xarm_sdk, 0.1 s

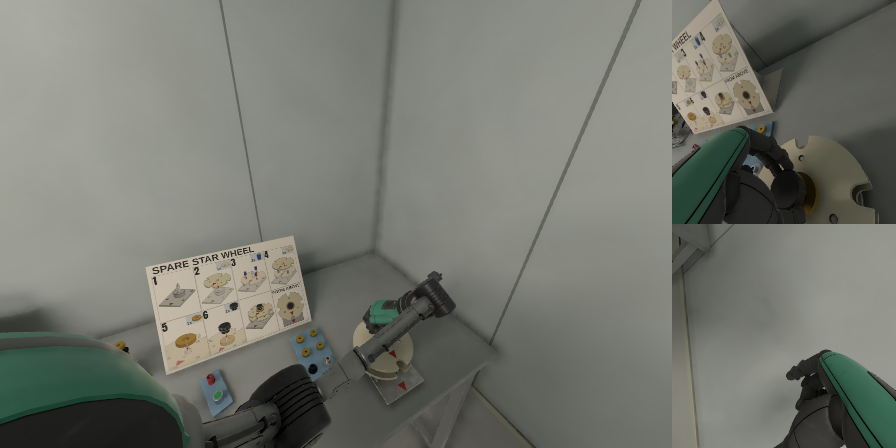R 212 -567 1133, 17 -33 -93, 98 15 13, 64, tips 15 -7 124, 15 101 125, 6 44 74, -10 41 66, -21 39 60. L 523 129 957, 1 0 -100, -12 -99 0, 38, tips 15 -19 125, 23 -71 125, 6 -72 125, -10 -40 66, -21 -39 59. Base. Head 28 25. Camera 87 42 1488, 80 43 -43, 47 -88 -1
right.set_servo_cartesian([211.8, -567.5, 1133.2, 172.1, 20.5, 96.1])
right.set_gripper_position(570)
right.move_thumb(15.4, -7.1, 124.4)
right.move_index(14.8, 100.9, 125.2)
right.move_middle(6.2, 43.8, 74.1)
right.move_ring(-9.7, 40.6, 65.7)
right.move_little(-21.2, 38.9, 59.6)
left.set_servo_cartesian([523.3, 129.4, 957.0, 179.9, -0.7, -6.9])
left.set_gripper_position(337)
left.move_thumb(15.2, -18.8, 124.5)
left.move_index(23.4, -71.5, 125.4)
left.move_middle(6.1, -72.3, 125.4)
left.move_ring(-9.8, -40.0, 65.9)
left.move_little(-21.3, -38.6, 59.3)
base.move(0.0, 0.0, 0.0)
head.move(27.9, 25.0)

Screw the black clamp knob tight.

right.set_servo_cartesian([211.6, -566.4, 1133.8, 172.1, 20.6, 96.1])
right.move_thumb(15.4, -7.9, 124.2)
right.move_index(14.8, 101.3, 125.0)
right.move_middle(6.2, 43.8, 74.2)
right.move_ring(-9.8, 40.6, 64.9)
right.move_little(-20.9, 38.8, 59.7)
left.set_servo_cartesian([522.9, 130.1, 956.8, 179.9, -0.7, -32.9])
left.set_gripper_position(109)
left.move_thumb(17.2, -45.8, 116.5)
left.move_index(22.4, -61.5, 122.4)
left.move_middle(6.1, -63.3, 121.4)
left.move_ring(-9.8, -40.0, 62.9)
left.move_little(-21.3, -39.6, 57.3)
base.move(0.0, 0.1, 0.0)
